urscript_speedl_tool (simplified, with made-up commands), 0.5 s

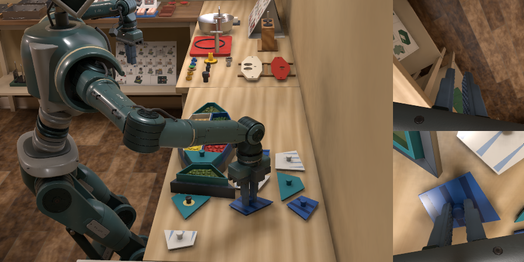R 108 824 1205, 0 100 0, 82 0 58, 17. L -276 665 1929, 0 100 1, -69 -1 72, 12. Base. Camera 847, -2 45 89, 100 4 0

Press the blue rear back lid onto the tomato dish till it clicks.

right: speedl(in_tool([0.000, 0.000, -0.044, 0.00, 0.00, 0.00]), a=5)
right: rq_move(255)
left: speedl(in_tool([0.000, 0.000, 0.000, 0.00, 0.00, 0.00]), a=5)
left: rq_move(226)
set_base([0.000, 0.000, 0.000])
